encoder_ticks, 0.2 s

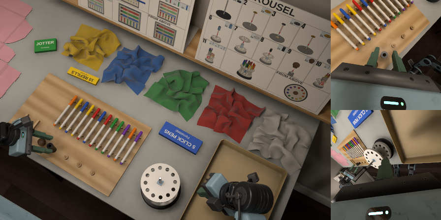R joints 122 31 -80 63 -65 88 -142, 625 -159 170, -10 51 -86, -11 -86 -50, 0. L joints 133 89 -111 125 94 -45 -15, 459 337 70, 42 -44 -79, -73 -69 0, 36. Torso joints 353. Base. Camera 406 -198 1163, 33 26 -91, 62 -79 0
3441,2401,1134,2765,1313,3054,437,0,3560,3059,780,3467,3115,1531,1882,36,353,0,0,2048

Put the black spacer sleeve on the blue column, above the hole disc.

3441,2402,1134,2765,1313,3054,437,0,3538,3053,769,3459,3102,1558,1877,36,353,0,0,2048
